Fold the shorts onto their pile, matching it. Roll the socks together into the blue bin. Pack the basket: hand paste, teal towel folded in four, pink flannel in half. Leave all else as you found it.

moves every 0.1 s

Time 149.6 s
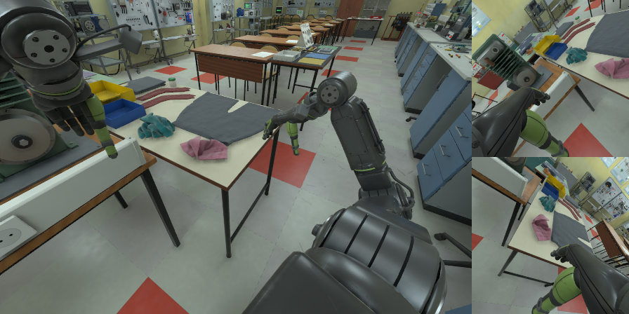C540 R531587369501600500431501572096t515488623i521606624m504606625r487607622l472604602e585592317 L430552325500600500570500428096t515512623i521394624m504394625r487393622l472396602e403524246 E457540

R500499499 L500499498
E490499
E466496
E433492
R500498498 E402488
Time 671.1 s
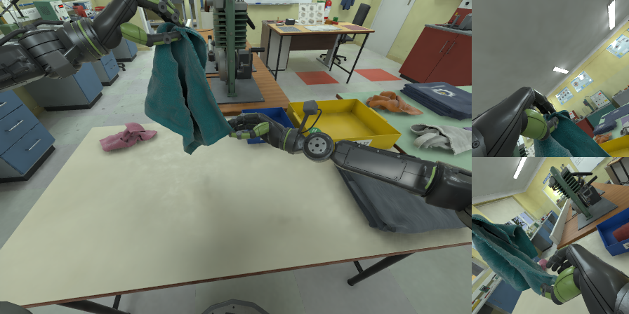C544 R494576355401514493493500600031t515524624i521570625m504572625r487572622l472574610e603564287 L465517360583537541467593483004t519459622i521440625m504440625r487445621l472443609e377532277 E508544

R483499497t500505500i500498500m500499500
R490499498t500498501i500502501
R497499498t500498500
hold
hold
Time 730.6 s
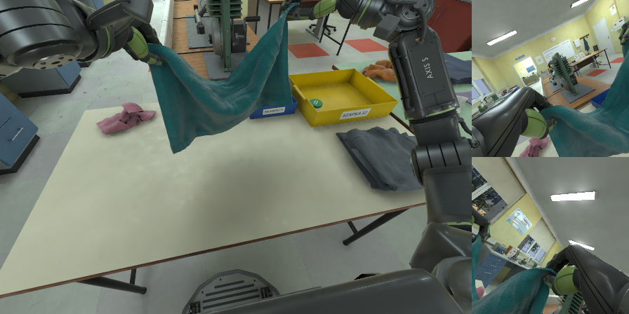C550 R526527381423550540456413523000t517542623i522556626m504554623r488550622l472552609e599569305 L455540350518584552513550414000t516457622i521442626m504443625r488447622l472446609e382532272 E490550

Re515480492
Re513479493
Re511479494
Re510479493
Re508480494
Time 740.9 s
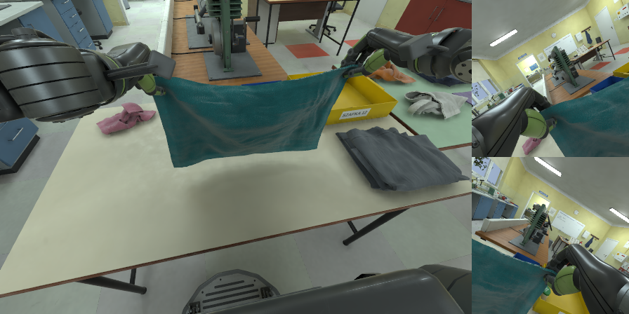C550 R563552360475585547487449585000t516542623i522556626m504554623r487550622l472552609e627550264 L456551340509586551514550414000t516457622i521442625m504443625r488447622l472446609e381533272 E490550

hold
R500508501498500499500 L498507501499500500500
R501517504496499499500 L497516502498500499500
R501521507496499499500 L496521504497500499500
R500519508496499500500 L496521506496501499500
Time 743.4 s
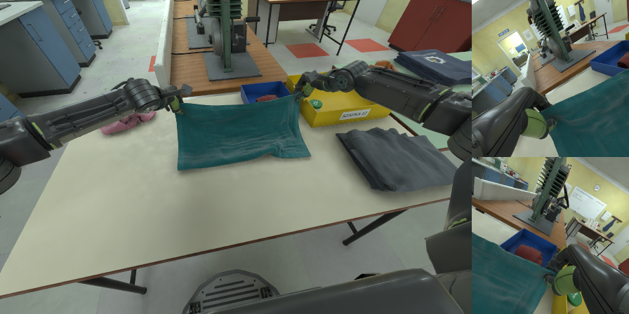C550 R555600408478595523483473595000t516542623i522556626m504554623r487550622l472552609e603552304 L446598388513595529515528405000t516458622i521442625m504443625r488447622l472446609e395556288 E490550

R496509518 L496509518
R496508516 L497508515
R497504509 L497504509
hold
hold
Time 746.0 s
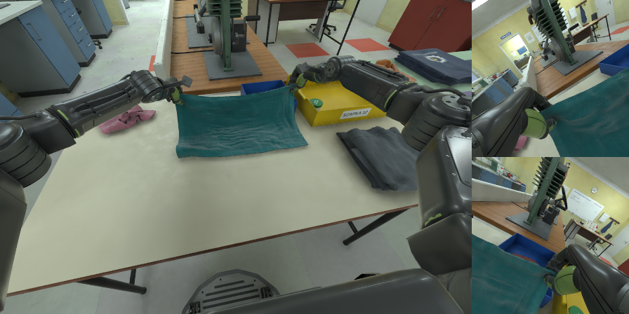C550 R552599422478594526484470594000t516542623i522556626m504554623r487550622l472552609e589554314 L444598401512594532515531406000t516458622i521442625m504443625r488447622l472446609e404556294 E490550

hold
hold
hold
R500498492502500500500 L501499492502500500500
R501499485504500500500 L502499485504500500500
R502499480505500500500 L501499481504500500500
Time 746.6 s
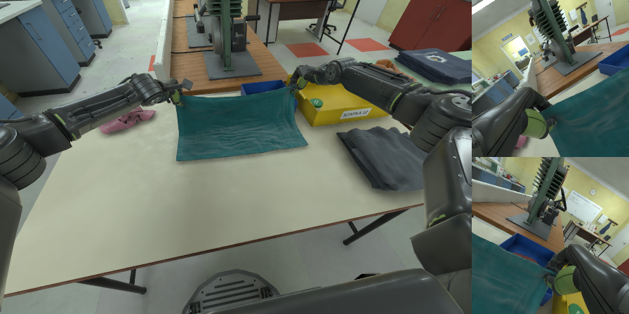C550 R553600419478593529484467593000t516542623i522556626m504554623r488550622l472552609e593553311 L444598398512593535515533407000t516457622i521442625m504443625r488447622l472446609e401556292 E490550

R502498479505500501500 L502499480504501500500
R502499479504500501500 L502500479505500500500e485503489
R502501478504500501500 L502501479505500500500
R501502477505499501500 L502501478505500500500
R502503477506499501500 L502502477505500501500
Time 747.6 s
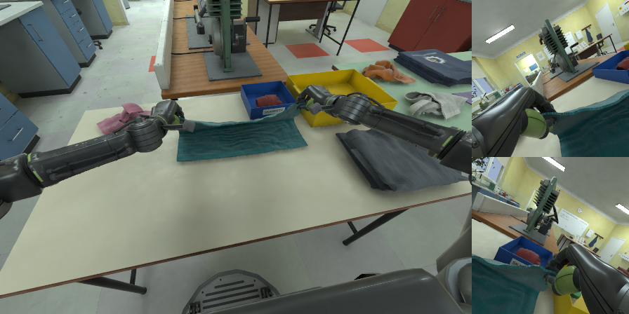C550 R556604397474584548485447584000t516542623i522556626m504554623r488550622l472552609e614563291 L447602376509584554513553416000t516457622i521442626m504443625r488447622l472446609e387567280 E490550

R503510479507500501500 L503510478507500501500e495516490
R502511480507500501500 L503511479507500500500e496516490
R502513481507500501500 L502513481507500500500
R502513484507500501500 L502514483506500501500
R502514485507500501500e502519484 L501514485506500501500
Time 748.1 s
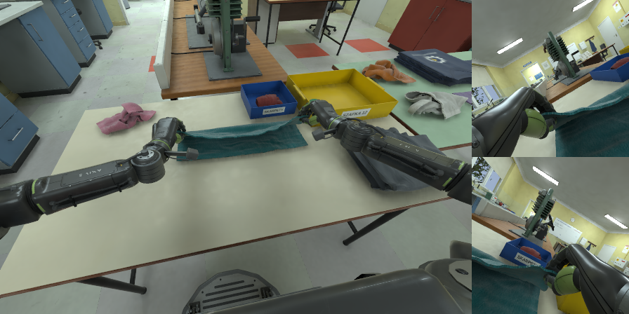C550 R558610387472576559487437576000t516542623i522556626m504554623r488550622l472552609e618573280 L449608367508576564512564424000t516457622i521442626m504443625r488447622l472446609e385576274 E490550

R501515487506500501500 L501514487505500501500
R501515489505500501500 L501516488505500500500
R501514490505500500500 L501515490505500500500
R501513492504500500500 L500514491504500501500
R500508495 L500508494
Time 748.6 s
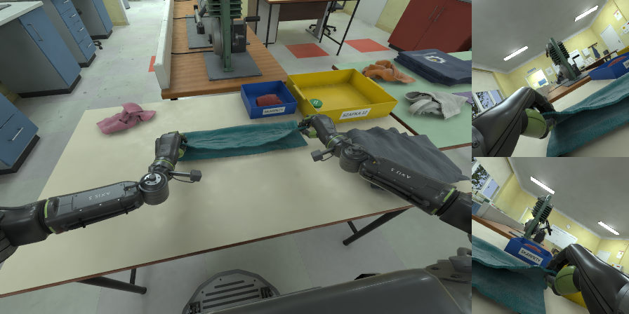C550 R559618382471570565488430570000t516542623i522556626m504554623r487550622l472552609e617584273 L450616361507570571511570430000t516457622i521442626m504443625r488447622l472446609e385584270 E490550

R500502498501500500500
R500499499
hold
hold
hold
R499500498498500500500 L499501499499500500500
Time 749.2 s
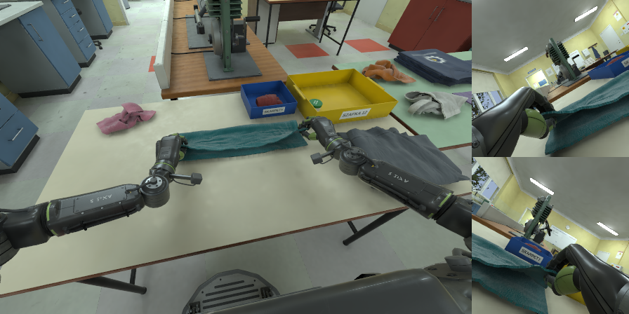C550 R559619382471569566488429569000t516542623i522556626m504554623r487550622l472552609e617585272 L450617361507570571511571430000t516457622i521442626m504443625r488447622l472446609e385584270 E490550

R499502496497500499500 L498502498497500499500
R500503495496501499500 L498503498496499499500e499495502
R500504494495501499500 L498504497495499500500
R499504494495500499500 L498505497495500500500
R500505494495500498500 L498505497495500500500
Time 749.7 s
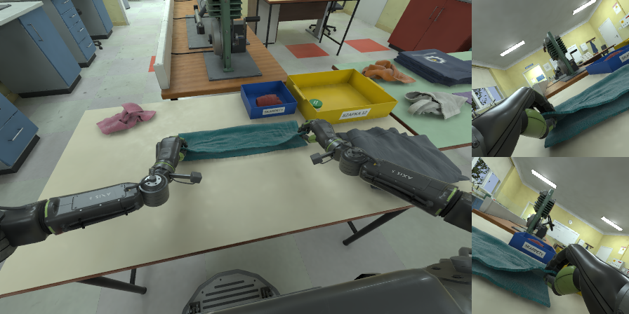C550 R559622379473575560487435575000t516542623i522556626m504554623r488550622l472552609e618581273 L449620360507575566512565425000t516457622i521442626m504443625r488447622l472446609e385583270 E490550

R500504494495500498500 L498504498495499500500
R500504494495500499500 L498504498495499500500
R500504494495500499500 L498503498496500499500
R500504495496501499500 L498503497496500499500
hold
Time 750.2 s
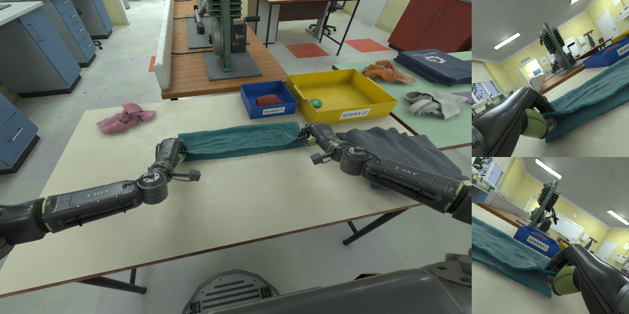C550 R559625377475581554486442580000t516542623i522556626m504554623r487550622l472552609e619577274 L449623359507580559513558420000t516457622i521442626m504443625r488447622l472446609e384582271 E490550

L499500499r500501500
hold
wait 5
R499499500
hold
hold
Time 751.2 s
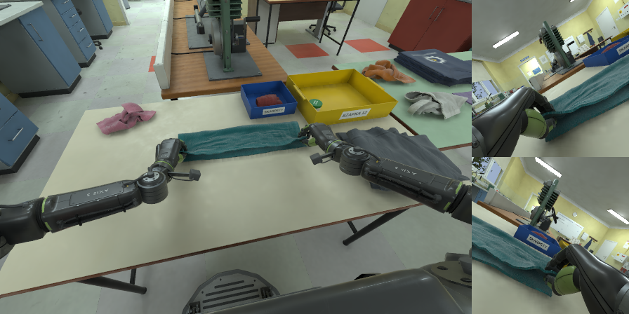C550 R560625377475581553487443581000t516542623i522556626m504554623r488550622l472552609e619577275 L448623359507581559513558419000t516457622i521442626m504443625r488448622l472446609e384582271 E490550

hold
R500498496500499500500 L500499496
R500497494 L500499494
R501497493 L500499493499500501500
R500498494499500499500 L501499494
R499498497495500498500t500508497i499492497m500500501r500502500l500502501 L500498496495500500500t501492497i499508497m500502499r499498500l500498500
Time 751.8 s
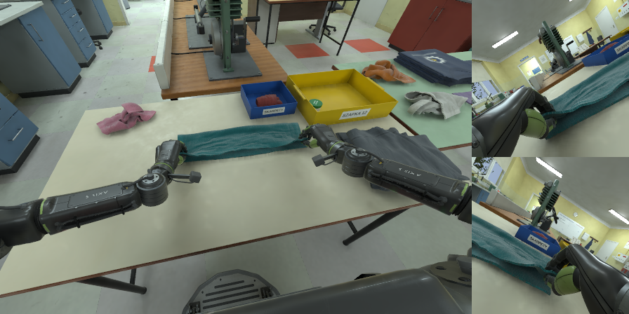C550 R560625375475581553486443581000t516542623i522556626m504554623r488550622l472552609e620575273 L449623357506581558512557419000t516457622i521442626m504443625r488448622l472446609e384582270 E490550

R499497499491501497500t499498500i499499499m500504501r500508500l499507501 L500499498490499499500t500503500i500502499m500498500r499494500l500494500
R499497499489501497500t499491502i499504500m500507502l500508500 L500497499488499499500t499509502i500498500m500496501r500492500e500485509
R499498498489500497500t499489502i500505500m500508502r500510500l501509500 L500497499488500500500t500513502i500495500m500494500r500492500l500493500
R499498498489500497500t500488501i500507500m500507501r500507500l501507500 L499498499489500500500t500512502i500494500r500493500l500493500
R500498498489501497500t500493500m500505500r500506500l501506500 L499499498490499500500i500494500m500495500r500494500l500493500
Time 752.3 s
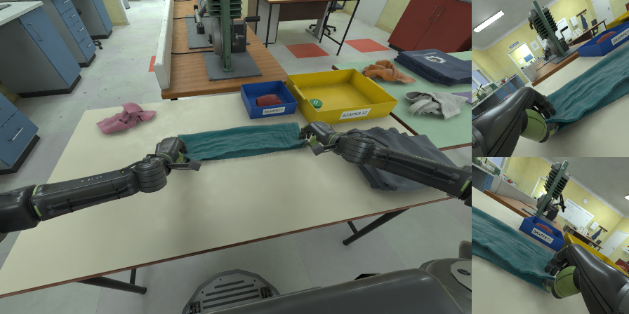C550 R560625374480591537484460590014t515532625i521561625m504562626r487561622l472563609e620568278 L449623356507591540514539409015t515469624i521438625m504438625r487439622l472438609e384575274 E490550

R499499498490501497500i500504500r500504500l500505500 L499498499490499500500t500503500i500497500l500495500
R499499498491500497500t500497500i500504500m500504500r500505500l500505500 L500499499490499500500t500503500i500496500m500496500r500496500l500495500
R499499498491500497500 L500499499491500500500r500497500
R499499498492500497500t500496500i500504500m500504500r500505500l500504500 L500499499492500500500t500504500i500496500m500496500r500496500l500496500
R498499498493500497500r500503500 L499499499492499500500
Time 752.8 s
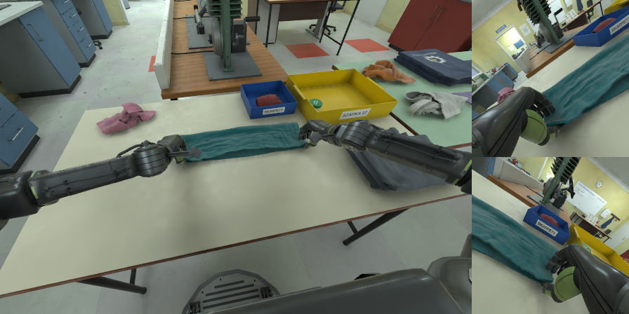C550 R560625373486597521483477596025t515527624i521567625m504567625r487568622l473570610e619565282 L449623355507597524515522404026t515473624i521433625m504433625r487432622l472430609e386571277 E490550

R498499498493501497500t500496500i500504500m500504500r500504500l500504500 L500499498493499501500t500504500i500496500m500496500r500496500l500496500e504492507
R499499498493501497500t500497500 L500499498494500501500
R499499498494500497500t500496500i500504500m500504500r500504500l500504500 L500500498494500500500t500504500i500496500m500496500r500496500l500496500
R499499497495500498500 L500500497494500500500
R499499497496500498500t500495500i500504500m500504500r500504500l500504500 L500499497495500501500t500505500i500496500m500496500r500496500l500496500
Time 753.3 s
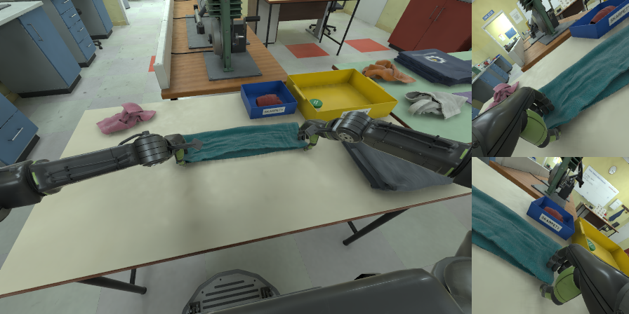C550 R560625371491599509483490598036t515522624i521573625m504573625r487573622l472575610e617565285 L450624353506599511515510402036t515478624i521427625m504427625r487427622l472425609e387568280 E490550

R500499497497500498500 L499499497497500502500
R500499497498500498500 L499499498498500501500
Rt500499500 Lt500501500
hold
hold
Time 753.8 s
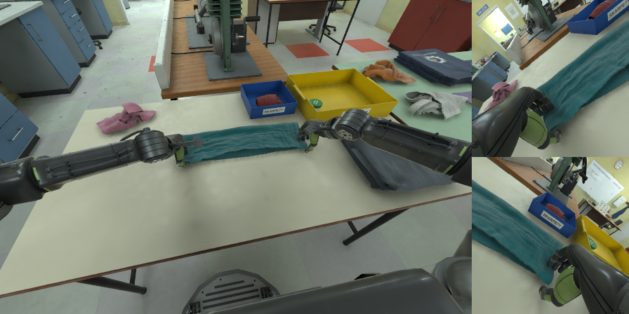C550 R561625371494600505483493598042t515518624i521575625m504575625r487576622l472577610e617565286 L450624353504600508515507401042t515482624i521425625m504425625r487424622l472423609e388567281 E490550

R500486499502498500500 L501487499501500501500t500499500i500501500m500501500r500501500l500501500
R501475498503496500500 L504477500503500501500t500493500i500506500m500506500r500507500l500505500
R503474498504494500500 L506478500504500500500t500488500i500512500m500512500r500513500l500511500e502490504
R504480498503491500500 L508487501504500500500t500488500i500512500m500512500r500512500l500511500
R504484500503489501500 L510492503504500500500t500497500i500502500m500501500r500505500l500506500
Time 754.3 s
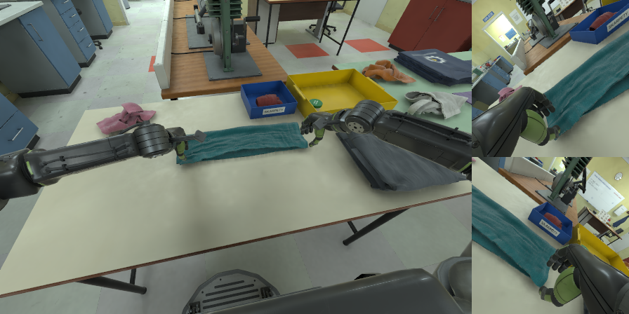C550 R562616371493599510474489596042t515518624i521575625m504575625r487576622l472577610e619561283 L452616354503599512515512402023t515472624i521435626m504435625r487435622l472432610e389564282 E490550

R504485502502487501500 L513495506504501500500t501490497i500505498m501502499r500504500l500506500
R505486502502486500500 L516497508504501500500t500500499i500501500m500501500r500505500l500506500
R505486503503486500500 L519497510505501500500t501493498i500506499m500505499
R506488504503486500500e500495501 L522497512505501499500t501490497i499507499m500505499r500499499l500499500
R506489505502486500500 L525498514505501499500t501486496i499509498m500505499
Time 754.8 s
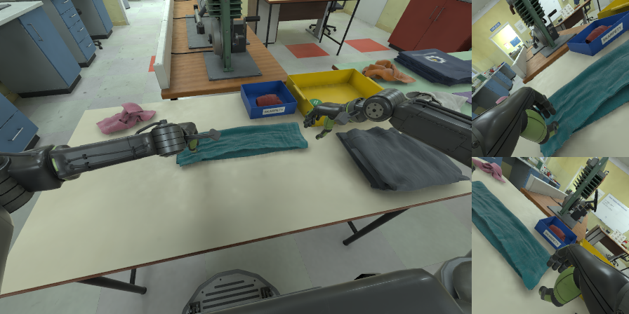C550 R565610373489599511451485586042t515518624i521575625m504575625r487576622l472577610e620559282 L462615359504598520513520403010t516464622i521440624m504438624r487441622l472439610e396566288 E490550

R506489506502486500500 L528498516505502500500t499504502i500498501m500499501r500497500
R506491506503486500500 L531498518505502500500t499502501i500499500m500501500e529502517
R507492507503486500500 L533498520505501500500t499510504i501495502m500498501e532501517
R507494507502486500500 L534498522505501500500e535503516
R506495508502487500500 L534499522505501500500e537505514
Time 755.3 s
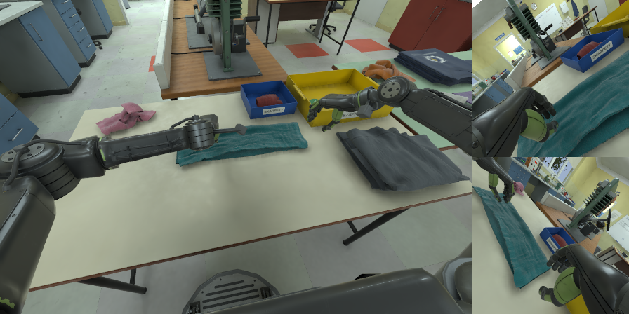C550 R568606377485598512431481570042t515518624i521575625m504575625r487576622l472577610e618560285 L479614371504596528511528405012t515466624i521440625m504439625r487438622l472436610e411567296 E490550

R507496508503488500500 L534499522505501499500i500499500e537503512
R506496508503489500500 L534499521504501499500
R505497507502490500500 L531498519504501500500
R503498504501494500500 L518499511
hold
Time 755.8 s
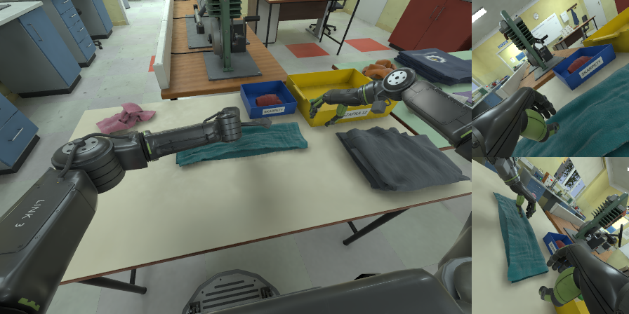C550 R571605381482598512419479555042t515518624i521575625m504575625r487576622l472577610e613562291 L495614381505594534509534406014t515468625i521439625m504439625r487438622l472436610e429569301 E490550

L498498499
hold
hold
hold
R500499499
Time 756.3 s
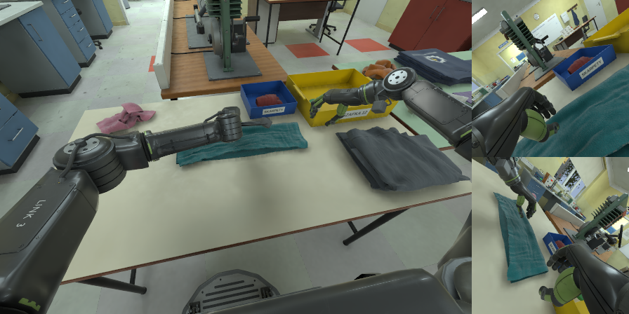C550 R571605381483598512419479555042t515518624i521575625m504575625r487576622l472577610e613562291 L495614382505594535509534406014t515468625i521439625m504439625r487438622l472436610e429569301 E490550

R500499499
R500499499
hold
hold
L502502496496500500500t500499500i500501500r500501500l500501500
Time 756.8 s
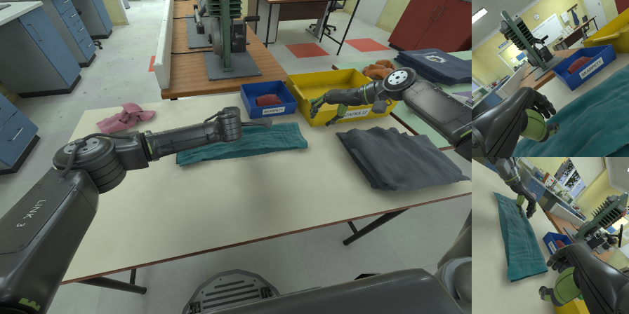C550 R572605381483598512419479555042t515518624i521575625m504575625r487576622l472577610e613562291 L495614381505594534509533406014t515468625i521439625m504439625r487438622l472436610e429569301 E490550

L504506494492499501500
L506507492490499502500
L506508491489500502500
L506508491489499502500
L506508492489499502500
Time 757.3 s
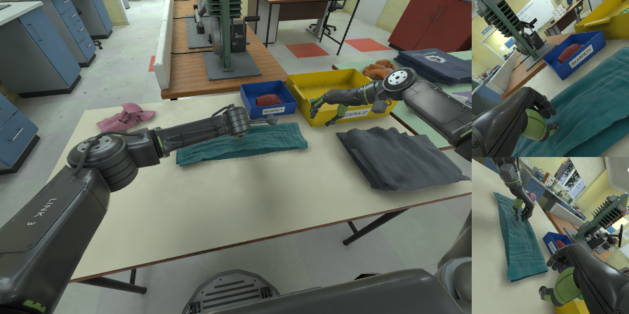C550 R572605381483598512419479555042t515518624i521575625m504575625r487576622l472577610e613562291 L499619377501599515510515402013t515467625i521440625m504439625r487439622l472437610e435569302 E490550

L506508492489499502500
L505507493490500501500
L503503495
hold
L499499498500500500500
hold
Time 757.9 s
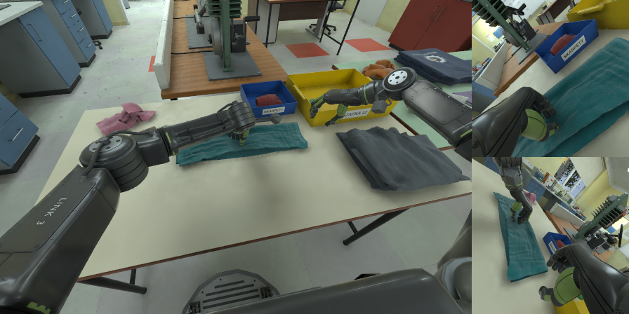C550 R572605381483598512419479555042t515518624i521575625m504575625r487576622l472577610e613562291 L500622374500600504510504401013t515467625i521440625m504439625r487439622l472437610e440569302 E490550

L499499499
hold
L499500499
hold
L499501499
hold
L499501498
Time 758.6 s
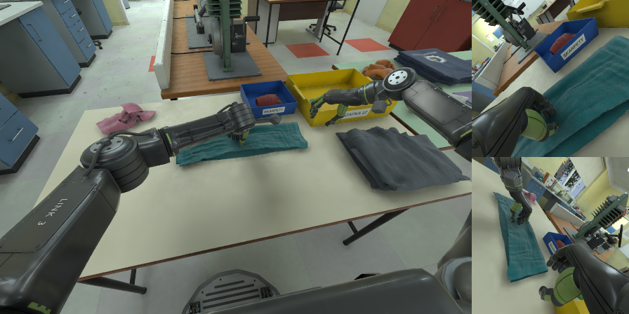C550 R572605381483598512419479555042t515518624i521575625m504575625r487576622l472577610e613562291 L500623374500600504510504401013t515467625i521440625m504439625r487439622l472437610e440569302 E490550

hold
L499500498
L499500498500500501500
L499501498
L500501499
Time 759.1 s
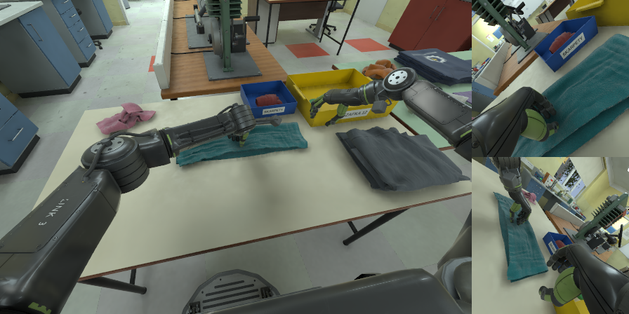C550 R572605381483598512419479555042t515518624i521575625m504575625r487576622l472577610e613562291 L500624374499600503510504401013t515467625i521440625m504439625r487439622l472437610e440570302 E490550

L499501499
Lt500501500
L499498499m500501500
hold
Li500499500
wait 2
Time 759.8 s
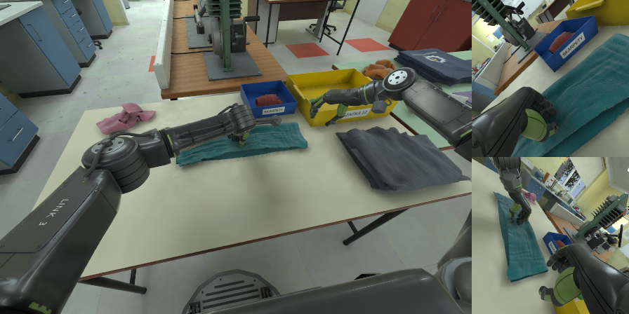C550 R572605381483598512419479555042t515518624i521575625m504575625r487576622l472577610e613562291 L500624374499600503510503401013t515467625i521439625m504439625r487439622l472437610e440570302 E490550

hold
L500499497
L500499494t500501499
L500499493
L500499494500499499500
L500499494i500501500
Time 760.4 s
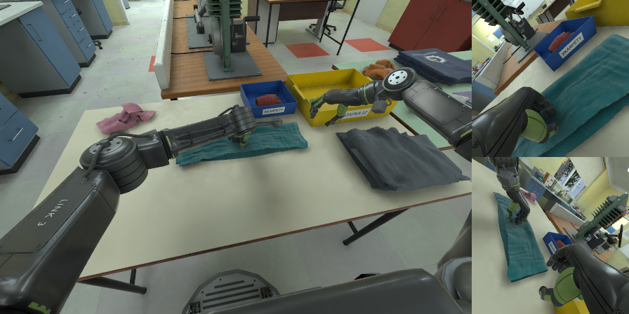C550 R572605381483598512419479555042t515518624i521575625m504575625r487576622l472577610e613562291 L501624372500600504511504401013t515467623i521439625m504439625r487439622l472437610e439570302 E490550

L500499494t500498500i500502500m500501500r500505500l500505500
L501499494t501491498i500505498m500503499
L500500494t501485495i499508497m500504498
L500499493t501488496m500504498r500503500l501503500
L500499494t500495499i500503500m500502500
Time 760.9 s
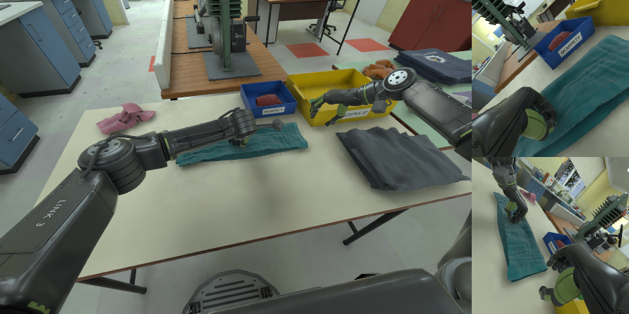C550 R572605381483598512419479555042t515518624i521575625m504575625r487576622l472577610e613562291 L501624369500600503511503401000t516456620i520445623m504443624r487444622l472442610e438570302 E490550

L500499496t499511504i501494502m500496502r500495500l500495500
Ll500495499
Ll500495499
Lt500505501i500497501
L499496499t500507501i500494501m500495500r500496500l500495500
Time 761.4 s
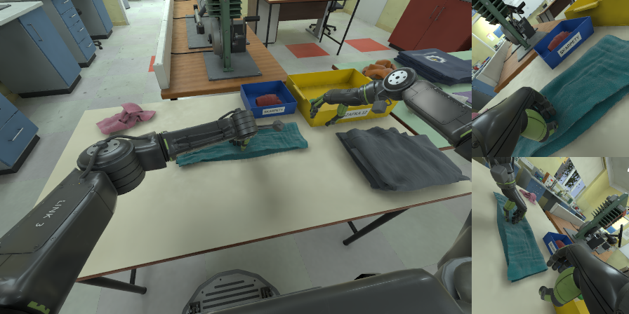C550 R572605381483598512419479555042t515518624i521575625m504575625r487576622l472577610e613562291 L501624369500600503511503401011t515466624i521440625m504440625r487439622l473438609e438571302 E490550

L497485499500501500500t500508501m500494500
L493473498t500509501i500493500m500493500r500494500l500494500
L489472497501501500500t500511500i500490500m500489500r500489500l500489500
L486478496502501500500r500490500
L485483495502501500500i500494500m500494500e484490500
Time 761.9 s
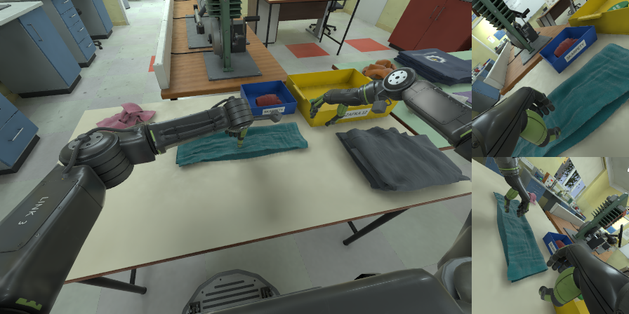C550 R572605381483598512419479555042t515518624i521575625m504575625r487576622l472577610e613562291 L497614368500600505509505401036t515479625i521428626m504427625r487428622l473426609e432566302 E490550

L482485493503501500500
L478486492503501500500
L475486490503501500500
L472486489503501500500
L470487487503501500500
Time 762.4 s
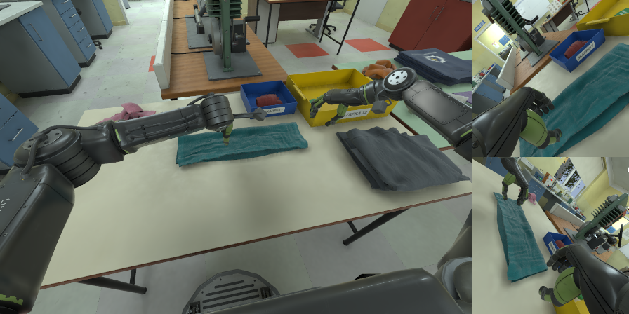C550 R572605381483598512419479555042t515518624i521575625m504575625r487576622l472577610e613562291 L486606363500599511507511401040t515481624i521426626m504426625r487425622l473424609e417563299 E490550

L466489486503502500500e464494487
L463490484503502500500e462494484
L460490482503501500500e461497480
L458491481503501500500e460497476
L455493481503501501500e459495472
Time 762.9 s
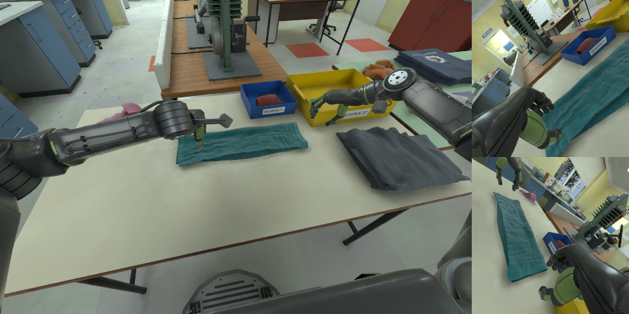C550 R572605381483598512419479555042t515518624i521575625m504575625r487576622l472577610e614562291 L466601355500599517505517402040t515481624i521426626m504426625r487425622l473424609e396561289 E490550

L454494480503501501500
L453495479503501500500
L452495478503502500500
L451496478503501500500
L451497478503501500500e469495451
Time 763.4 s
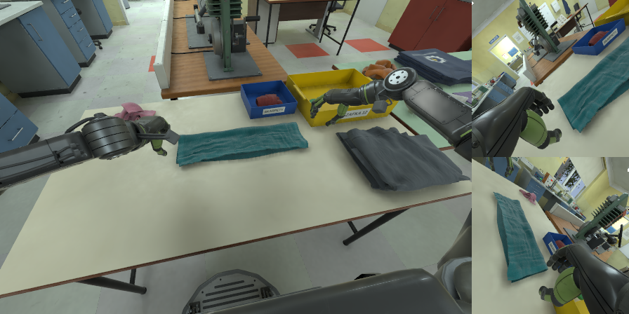C550 R572605381483598512419479555042t515518624i521575625m504575625r487576622l472577610e614562291 L440599344500597523502523403040t515481624i521426626m504426625r487425622l473424609e375560267 E490550

L453499479502501500500e473493450
L458499481502501500500e479495453
L475500488e489496472
L491499495e497497491
hold
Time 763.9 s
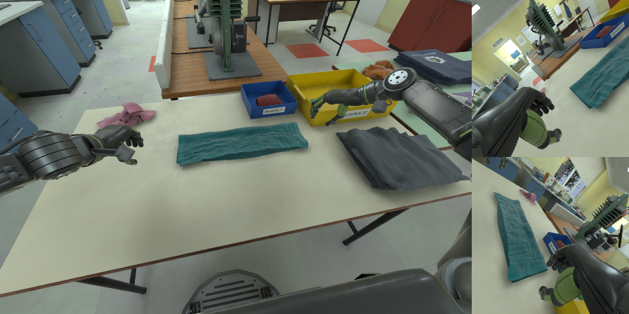C550 R572604382483598512419479555042t515518624i521575625m504575625r487576622l472577610e614562292 L424598337500597526501526403040t515481624i521426626m504426625r487425622l473424609e367557249 E490550

hold
hold
L500499499
hold
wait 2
B500498504
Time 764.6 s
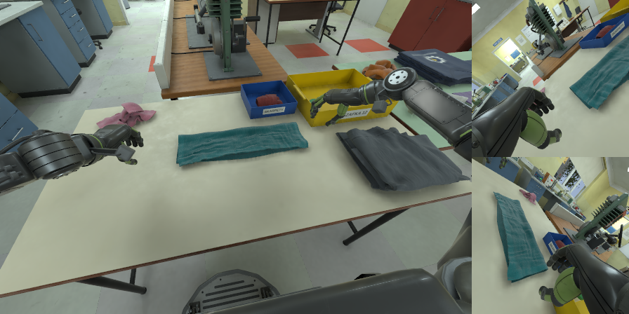C550 R572605381483598512419479555042t515518624i521575625m504575625r487576622l472577610e614562291 L424598337500597526501526403040t515481624i521426626m504426625r487425622l473424609e367557249 E490550

B500493516
B500486533
B501480549
B501475560
L502499500 B501472565
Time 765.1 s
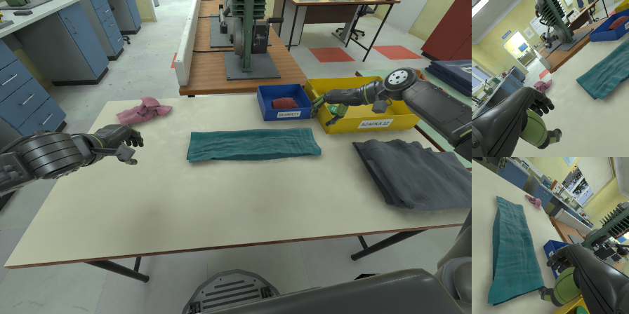C550 R572604382483598512419479555042t515518624i521575625m504575625r487576622l472577610e614562292 L424598337500597526501526403040t515481624i521426626m504426625r487425622l473424609e367557249 E490550

B501472565
B502475561
B501479551
B501485535
B500492518
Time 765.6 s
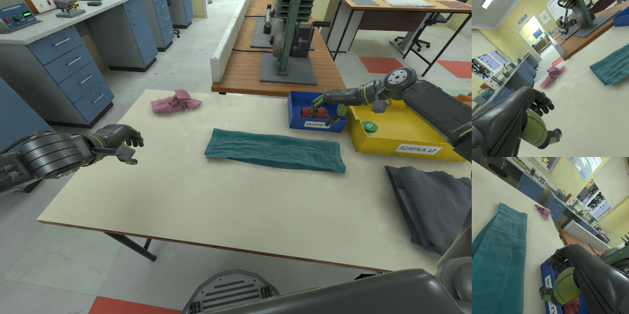C550 R572605381483598512419479555042t515518624i521575625m504575625r487576622l472577610e613562291 L424598337500597526501526403040t515481624i521426626m504426625r487425622l473424609e366557248 E490550

hold
hold
hold
hold
hold
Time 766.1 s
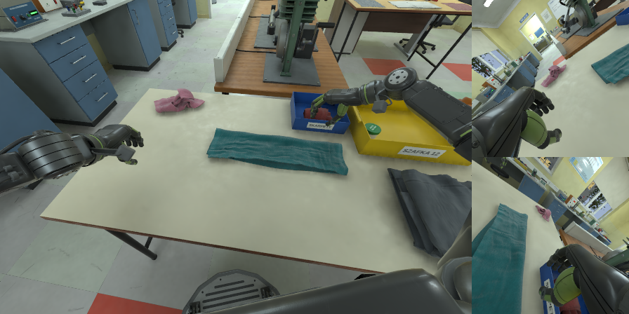C550 R572604382483598512419479555042t515518624i521575625m504575625r487576622l472577610e614562291 L424599337500597526501526403040t515481624i521426626m504426625r487425622l473424609e367557249 E490550

hold
hold
hold
E491503
E472510
E453516
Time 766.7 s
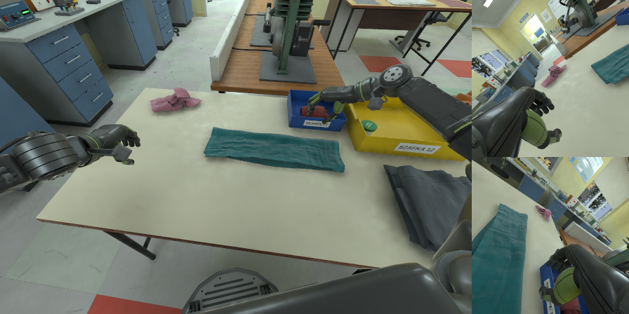C550 R567604384482598512417479552042t515518624i521575625m504575625r487576622l472577610e612562296 L420598334499597526505526404040t515481624i521426626m504426625r487425622l473424609e366557244 E488551

E450517
hold
hold
hold
hold
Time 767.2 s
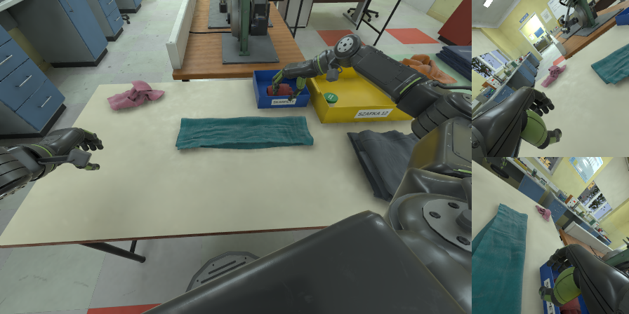C554 R539603395481598508409479537042t515518624i521575625m504575625r487576622l472577610e598561315 L403597320495597525521526406040t515481624i521426626m504426625r487425622l473424609e366556222 E478554

hold
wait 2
R509499490500498500500t500501500r500496500l500496500
R518500480500497500500t501506500i500497500m500498500
R522501476500496500500t500504500i500496500m500496500
R522502476500496500500t500506499m500498499
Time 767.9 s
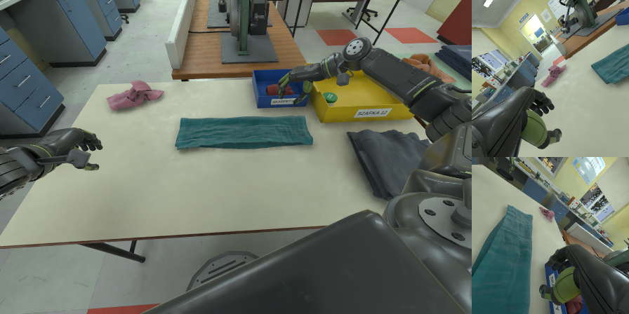C554 R545604388480598508408479533036t515522624i521573625m504574625r487572622l472574610e604560310 L403597320495597525521526406040t515481624i521426626m504426625r487425622l473424609e366556222 E478554

R521504477500495500500t500501500m500498500
R521506478500495500500t500506499i500497499m500498499
R519508480500495500500t500498501i500499500m500501501
R517509481499495500500m500499500
R515510484499495500500i500501501
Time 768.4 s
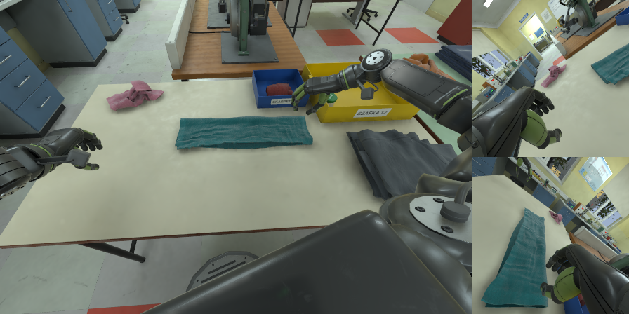C554 R556608377480598506405479525033t515524624i521570625m504572625r487572622l472574610e611558301 L403597320495597525521526406040t515481624i521426626m504426625r487425622l473424609e366556222 E478554

R513511486500495500500t500501500m500499500r500499500l500499500
R510515489500494500500t500501500m500499500
R508518492500494500500i500499500
R506521494500494499500
R505521495500495499500
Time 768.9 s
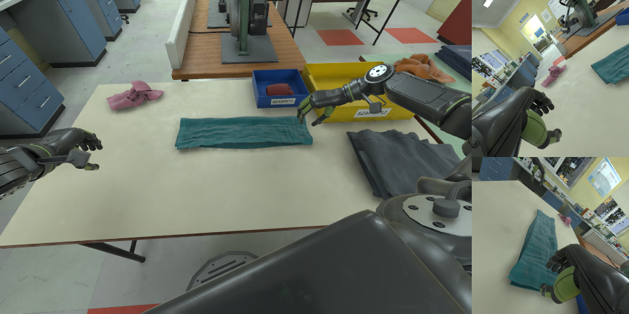C554 R562617372479598503403479515032t515523625i521570626m504571625r487571622l472573610e612559300 L403597320495597525521526406040t515481624i521426626m504426625r487425622l473424609e366556222 E478554

R502513497500497500500
R500504498
hold
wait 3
R499498499
hold
